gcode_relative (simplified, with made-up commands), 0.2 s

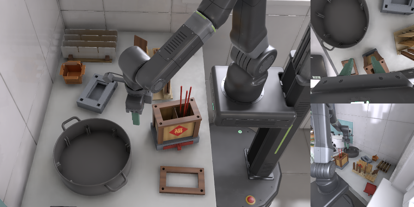R 449 231 1005, -1 0 -100, -16 -99 0, 54. Camera 393 872 1893, 0 -61 -79, -100 -2 1

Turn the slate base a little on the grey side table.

G91 G1 X34.7 Y-30.0 Z-12.2 A0.1 B0.4 C-1.8 S55.1
